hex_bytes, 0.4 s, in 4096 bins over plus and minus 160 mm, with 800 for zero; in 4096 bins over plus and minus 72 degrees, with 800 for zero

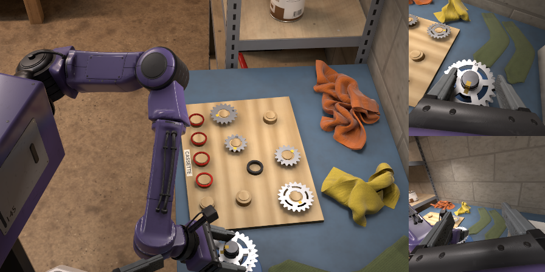R -59 855 401, 89 7 45, 46 -9 -88, 94. L 58 1083 587, 75 64 18, 24 0 -97, 75. Base. Camera 1210, 0 76 65, 100 0 0

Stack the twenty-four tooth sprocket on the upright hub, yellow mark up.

8008008008008008000007C68018318008008004F1800800800
